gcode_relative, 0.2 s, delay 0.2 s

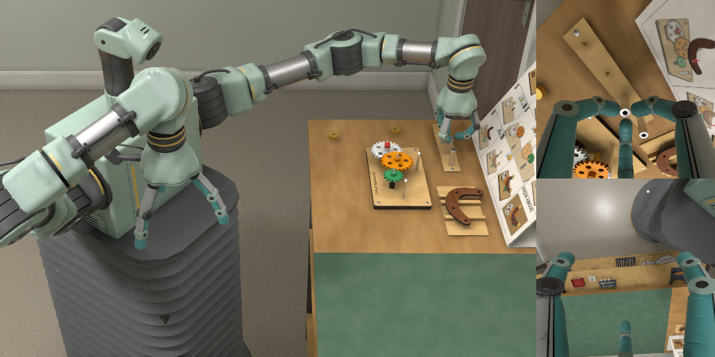R 333 -189 311, 0 0 -100, 0 100 0, 142, tips 0 -82 147, 71 41 147, -71 41 147. L 477 632 48, 0 0 -100, 85 52 0, 18, tips 0 16 133, 15 -8 133, -15 -8 133. Base. Camera 1038 -872 1163, -47 63 -63, 81 59 -1

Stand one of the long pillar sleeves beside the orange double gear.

T2 G91 G1 X0.0 Y0.0 Z0.0 A0.0 B0.0 C0.0 S0.0
T2 M100 (thumb) 0.0 -2.4 0.1
T2 M100 (index) -3.2 0.7 0.2
T2 M100 (middle) 2.2 1.0 0.1
